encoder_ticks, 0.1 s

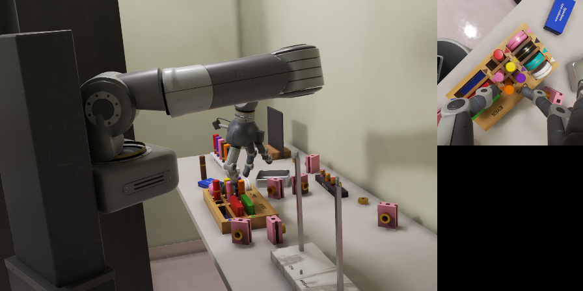R joints 42 85 81 109 120 -81 -105, 568 166 117, 1 20 -98, 97 23 6, 45, tips 0 -34 176, 30 124 157, 0 33 178, -30 122 159. Torso joints 824. Base. Camera -485 -940 593, 64 73 -24, 73 -67 -8
2522,3011,2964,3284,3411,1124,848,45,0,-34,176,30,124,157,0,33,178,-30,122,159,824,0,0,2048

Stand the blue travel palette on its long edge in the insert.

2496,2969,2984,3268,3468,1093,832,93,0,-63,176,30,124,158,0,61,178,-30,126,156,824,0,0,2048
